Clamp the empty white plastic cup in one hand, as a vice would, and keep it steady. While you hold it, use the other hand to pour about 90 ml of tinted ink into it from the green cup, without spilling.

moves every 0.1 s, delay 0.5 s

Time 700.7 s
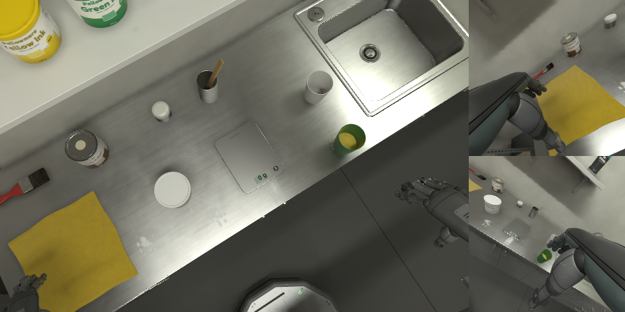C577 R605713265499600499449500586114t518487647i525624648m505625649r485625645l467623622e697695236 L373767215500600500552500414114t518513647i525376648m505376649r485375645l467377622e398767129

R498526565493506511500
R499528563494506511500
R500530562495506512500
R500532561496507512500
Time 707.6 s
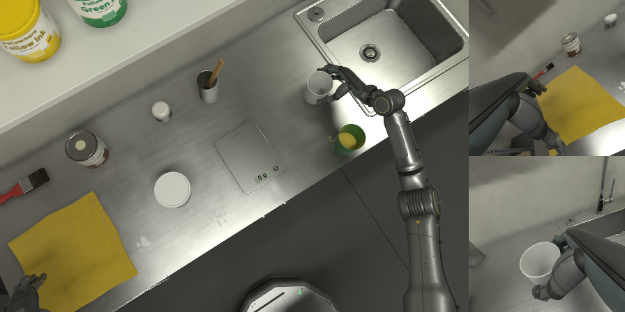C577 R574799383426567499498500600080t518507648i525607650m505604649r485603645l467607630e640782277 L373767215500600500552500414114t518513647i525376648m505376649r485375645l467377622e398767129

Rt500502500i500501500m500499500r500502500l500501500
Rt500509500i500498500m500497500
Rt500517500i500495500m500495500
Rt501520499i500490500m500494499
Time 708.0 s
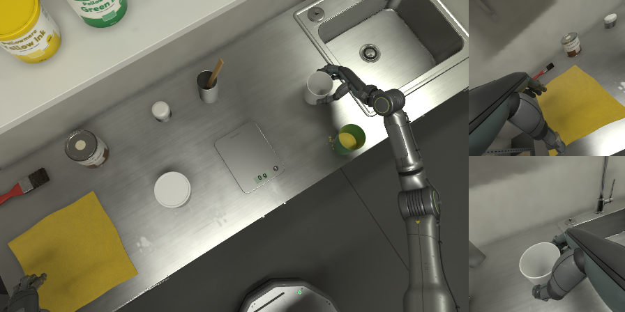C577 R574799383426567499498500600080t518506648i525604650m505603649r485598645l467601630e640782277 L373767215500600500552500414114t518513647i525376648m505376649r485375645l467377622e398767129

Rt501518499
Rt501518499i500488500m500492499r500498500l500498500
hold
hold
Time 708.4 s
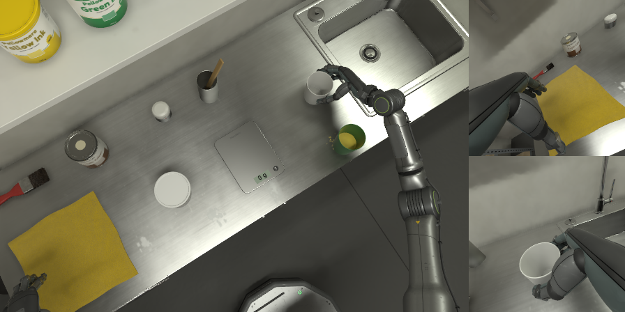C577 R574799383426567499498500600077t518509648i525604649m505603649r485599645l467601630e640782277 L373767215500600500552500414114t518513647i525376648m505376649r485375645l467377622e398767129

R501490499
R500481498
R496471497
R490467494
R476469489
R462474484
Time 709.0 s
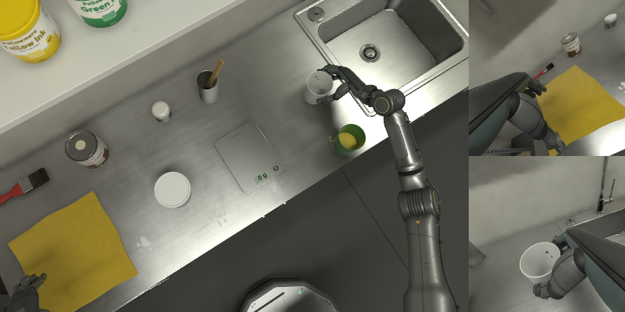C577 R574799383426567499498500600076t518510648i525604649m505602649r485597645l467599630e640782277 L373767215500600500552500414114t518513647i525376648m505376649r485375645l467377622e398767129

R447483479
R439490476
R435495474
R434497473
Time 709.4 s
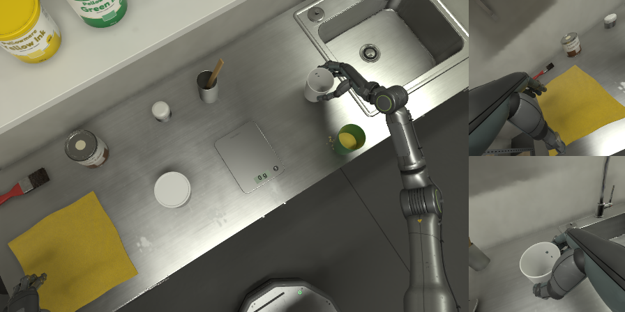C577 R571789382426567499498500600076t518510648i525604649m505602649r485597645l467599630e640779278 L373767215500600500552500414114t518513647i525376648m505376649r485375645l467377622e398767129

R433498472
R433498472
R433498472
R433498473
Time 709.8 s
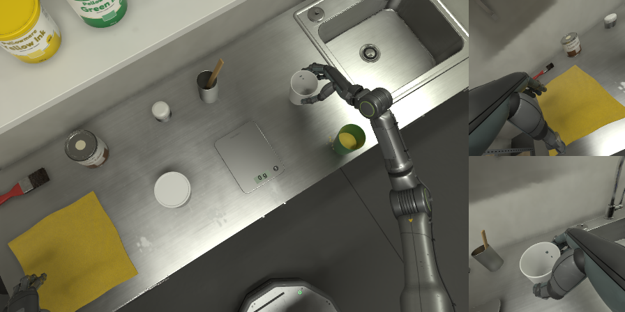C577 R555785376426567499498500600076t518510648i525604649m505602649r485597645l467599630e634781279 L373767215500600500552500414114t518513647i525376648m505376649r485375645l467377622e398767129

R433498473
R433498473
R433499473
R433498473
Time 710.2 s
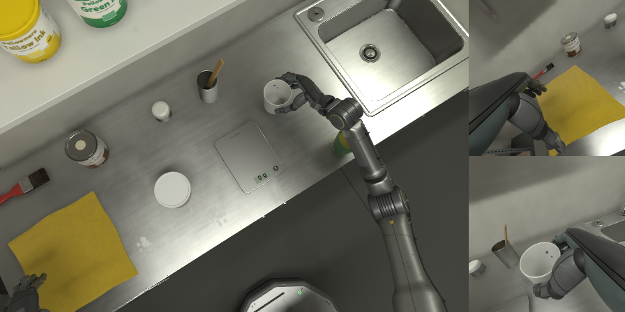C577 R530785367426567499498500600076t518510648i525604649m505602649r485597645l467599630e615789277 L373767215500600500552500414114t518513647i525376648m505376649r485375645l467377622e398767129

R434498473
R434498473
R434498473
R434498473
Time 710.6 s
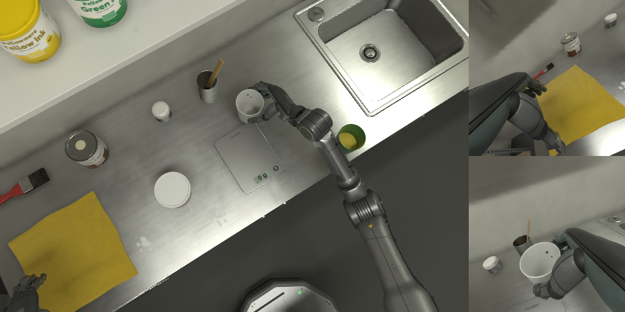C577 R511785360426567499498500600076t518510648i525604649m505602649r485597645l467599630e601791275 L372767215500600500552500414114t518513647i525376648m505376649r485375645l467377622e398767129

R434498473
R435499473
R435499473
R435500473
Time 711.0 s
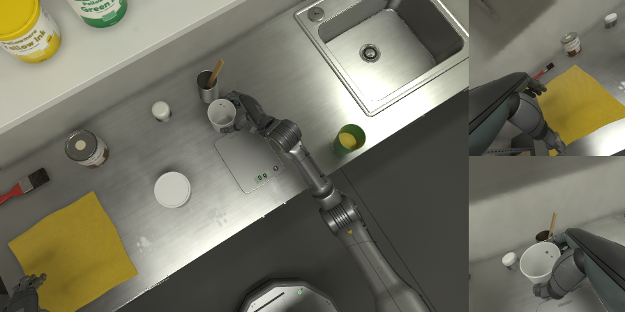C577 R485785351426567498498500600076t518510648i525604649m505602649r485597645l467599630e578791269 L372767215500600500552500414114t518513647i525376648m505376649r485375645l467377622e398767128

R437503473
R442508475
R454516480
R468523486
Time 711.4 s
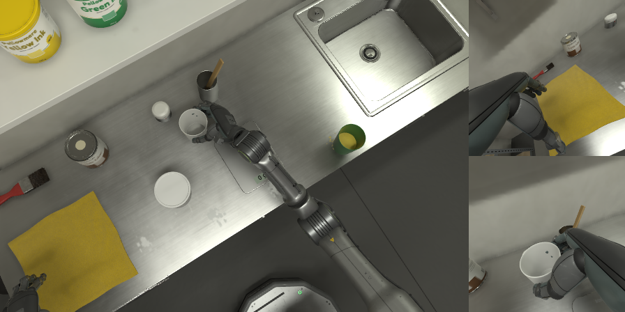C577 R466785344426567498498500600076t518510648i525604649m505602649r485597645l467599630e565788264 L372767215500600500552500414114t518513647i525376648m505376649r485375645l467377622e398767129

R484526492
R494525497
R500520499
R502515499
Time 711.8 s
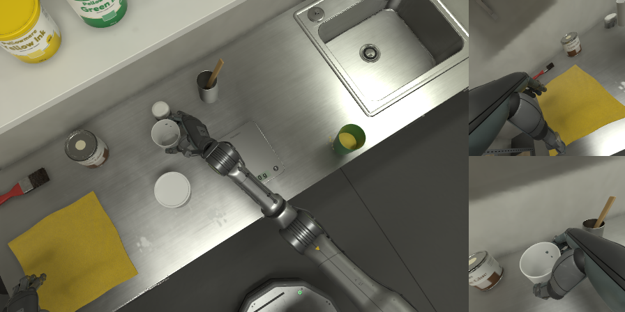C577 R443787335426567498497500600075t518510648i525604649m505602649r485597645l467599630e547780257 L372767215500600500552500414114t518513647i525376648m505376649r485375645l467377622e398767129

R502508499
R502504499
R502501499500501500500
hold
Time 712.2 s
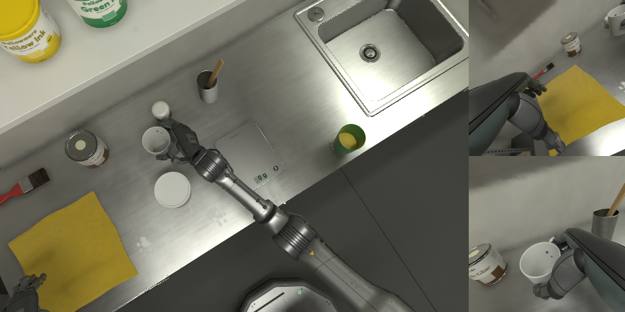C577 R438796333426567498498500600076t518510648i525604649m505602649r485597645l467599630e544780254 L372767215500600500552500414114t518513647i525376648m505376649r485375645l467377622e398767129

hold
hold
Rt500509500i500494500m500496500 L503500507502500499500
Rt500499500i500499500m500499500 L505501516505500496500
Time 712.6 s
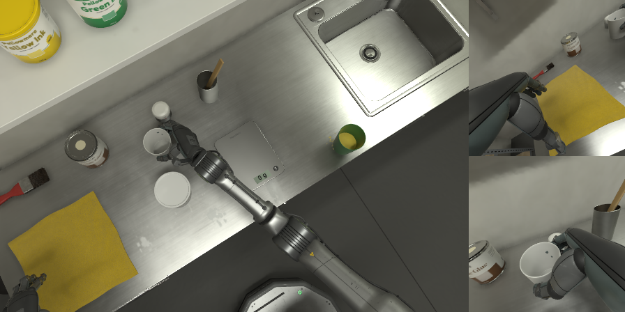C577 R438798333426567499498500600076t518510648i525604649m505602649r485597645l467599630e544781253 L372767215500600500552500414114t518513647i525376648m505376649r485375645l467377622e398767129

Ri500501500m500501500r500501500l500501500 L510501529507501492500
L516499539509502488500
R502498500t500501500i500502500m500502500r500502500l500502500 L526496547510504485500
R504497500t500499500r500502500l500502500 L534493551510504482500
R508493499t500495500i500505500m500505500r500506500l500503500 L539490553509505481500
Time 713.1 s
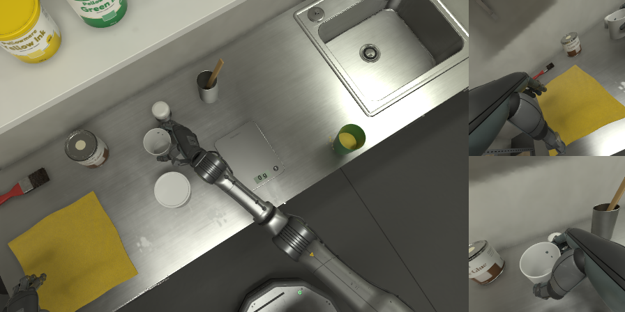C577 R438798333426567499499500600076t518510648i525604649m505602649r485597645l467599630e544781253 L372767215500600500552500414114t518513647i525376648m505376649r485375645l467377622e398767129

R515487499t500491500i500508500m500508500r500512500l500511498 L540488553509506480500
R525478500t500489500i500510500m500511500r500515500l500514496 L540489554509506480500
R534470500t500489500i500511500m500511500r500514500l500514495 L538490555510505480500
R543462501t500490499i500506500m500511500r500511500l500510495 L536493558511503481500
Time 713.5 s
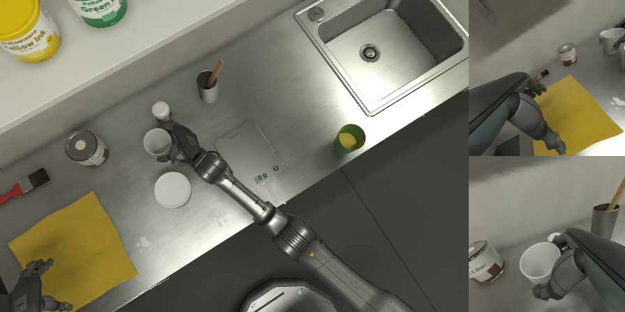C577 R438798333426567499499500600080t518507648i525606649m505604649r485598645l467601630e544781253 L379767229515598510549501413114t518513647i525376648m505376649r485375645l467377622e401769140

R550458501499499501500t500492499i500506499m500509500r500509500l500507496 L533496559511501481500
R556458502r500507500 L530500561512499482500
R561463503499498502500 L527504563512498482500
R564470504499497503500r500502500 L523510564512496483500
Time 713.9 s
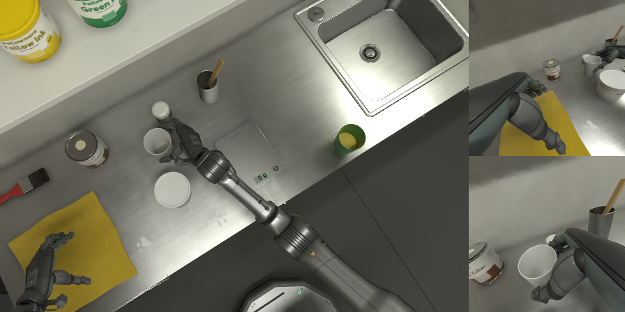C577 R441795333426567499499500600096t518499648i525614650m505612649r485610645l467611628e546784253 L391764245535592516544499410114t518513647i525376648m505376649r485375645l467377622e404769151

R567476505499496504500l499504498 L520515564511494483500
R569481506499495505500 L518521563511491484500
R571483506498494505500 L516526561510489485500
R572486506498494506500 L514533559509488486500
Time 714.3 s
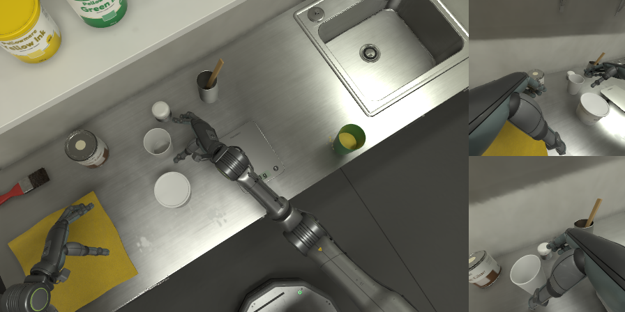C577 R458781334425566499499500600114t518488647i525622649m505624649r485624645l468619624e558790259 L404762267557578526541500409114t518513647i525376648m505375649r485375645l467377622e413771168

R572487506498495506500 L512537556508487488500
R572490506498495506500 L510540550507486489500
R572492506499495506500 L509539542506486492500
R572495506499495506500 L507534531504488494500
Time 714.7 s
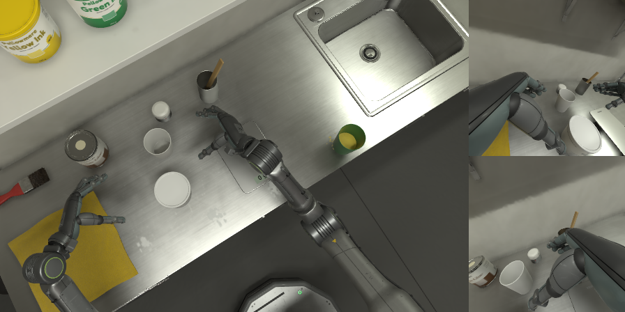C577 R477774335423563497496500600114t518487647i525623649m505625649r485625645l467622623e571794264 L410766286568564536545501411114t518513647i525376648m505375649r485375645l467377622e420774176

R572498506499495506500 L505526521502491496500
R572499506498495506500 L503516511501494498500
R572500506498495506500 L501508504
R571499506498495506500
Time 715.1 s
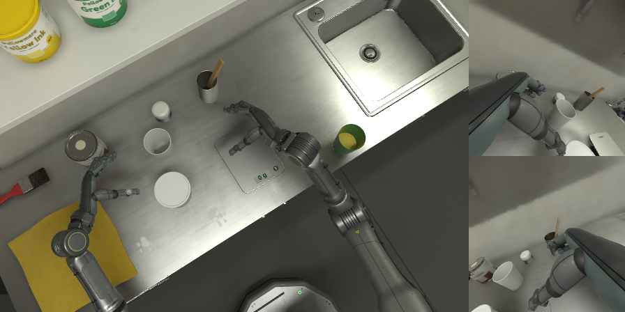C577 R500770336419558492491502600114t518487647i525623649m505625649r485625645l467623622e594796270 L415776306572549550556501417114t518513647i525376648m505375649r485375645l467377622e430778185

R571499506498495506500
R571499506499496506500
R571500506499496506500
R570500505499496506500
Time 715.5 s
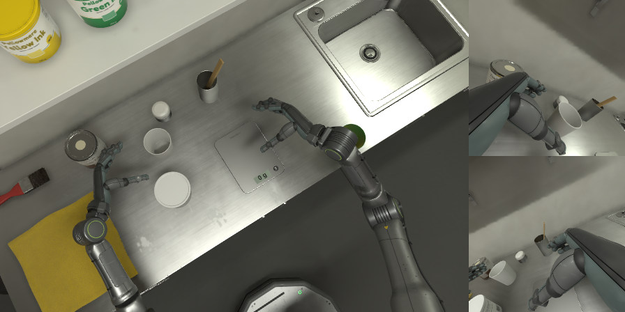C577 R523769338416553487486502599114t518487647i525623649m505625649r485625645l467623622e621795273 L417786316569543558565500424114t518513647i525376648m505375649r485375645l467377622e436781189

R570500505498496506500
R569502505498496506500
R569505505499496506500
R568511505499495506500
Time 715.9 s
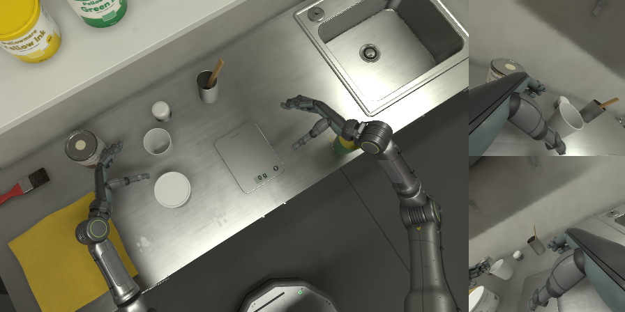C577 R549769340413546481480502598114t518487647i525623649m505625649r485625645l467623622e655787268 L417786316568542559566500425114t518513647i525376648m505375649r485375645l467377622e436782189

R567517505499495506500
R565524505499496506500
R562529505499496506500
R561532504499496506500
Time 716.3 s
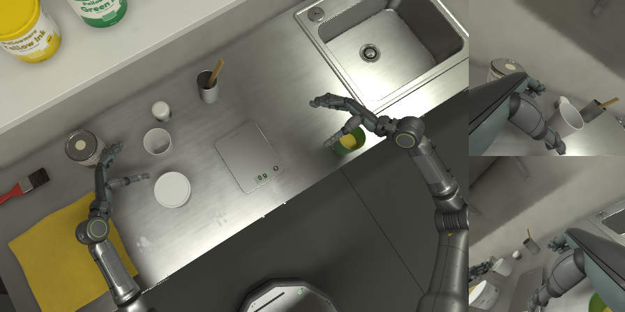C577 R572770341412540476475502597114t518487647i525623649m505625649r485625645l467623622e674778262 L417786316568542560566500425114t518513647i525376648m505375649r485375645l467377622e436782189

R559533503499496505500
R556530503499496505500
R550528502499497504500
R539522501499497503500
